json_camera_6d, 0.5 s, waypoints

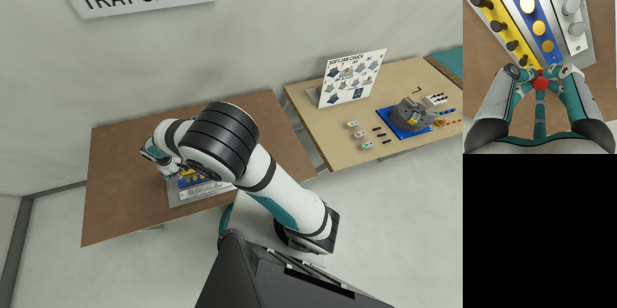R -277 86 781, 0 41 91, -92 35 -16, 26, tips 0 -21 146, 21 -7 145, 13 17 146, -12 17 146, -19 -6 145. Base. Head 18 66. Camera 875, 0 -41 -91
{"arm": {"position": [-0.277, 0.086, 0.781], "rotation": [0.387, 0.840, -0.381, -0.922, 0.353, -0.158], "gripper": 0.026, "thumb": [0.000, -0.021, 0.146], "index": [0.021, -0.007, 0.145], "middle": [0.013, 0.017, 0.146], "ring": [-0.012, 0.017, 0.146], "little": [-0.019, -0.006, 0.145]}, "base": [0.000, 0.000, 0.000], "head": [0.307, 1.147]}

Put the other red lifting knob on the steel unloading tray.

{"arm": {"position": [-0.328, 0.144, 0.784], "rotation": [0.745, 0.611, -0.269, -0.667, 0.678, -0.309], "gripper": 0.011, "thumb": [0.000, -0.006, 0.138], "index": [0.003, -0.003, 0.135], "middle": [0.002, 0.001, 0.135], "ring": [0.000, 0.002, 0.135], "little": [-0.004, -0.001, 0.136]}, "base": [0.000, 0.000, 0.000], "head": [0.306, 1.147]}
